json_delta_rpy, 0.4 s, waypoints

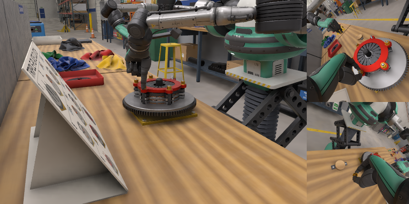R 451 -289 160, 0 1 -100, -64 77 0, 1, tips 16 34 124, 16 57 126, 7 44 63, -10 43 56, -22 42 50. L 522 41 118, 1 -1 -100, 27 96 0, 0, tips 14 -38 124, 17 -60 126, 7 -45 63, -11 -43 56, -22 -42 51. Base. Camera 796 820 342, -35 -88 -32, -93 37 -1

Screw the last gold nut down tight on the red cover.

{"right": {"position": {"x": -0.6, "y": 0.4, "z": 0.4}, "grip": 0.00, "thumb": {"thumb_x": 1.8, "thumb_y": 14.0, "thumb_z": -5.0}, "index": {"index_x": 2.6, "index_y": -14.7, "index_z": -5.8}, "middle": {"middle_x": -0.1, "middle_y": -0.5, "middle_z": 0.6}, "ring": {"ring_x": -0.1, "ring_y": -0.2, "ring_z": 0.2}, "little": {"little_x": 0.5, "little_y": -0.4, "little_z": 0.8}}, "left": {"position": {"x": -2.6, "y": -1.3, "z": 0.4}, "rotation": {"roll": 0.1, "pitch": 0.2, "yaw": -24.0}, "grip": 0.01, "thumb": {"thumb_x": 1.6, "thumb_y": -13.5, "thumb_z": -4.8}, "index": {"index_x": 2.4, "index_y": 17.2, "index_z": -6.6}, "middle": {"middle_x": -0.1, "middle_y": 0.5, "middle_z": 0.2}, "ring": {"ring_x": -0.2, "ring_y": -0.3, "ring_z": -0.4}, "little": {"little_x": 0.6, "little_y": 0.7, "little_z": 0.1}}, "base": {"forward": 0.1, "left": 0.0, "turn_left": 0.0}}
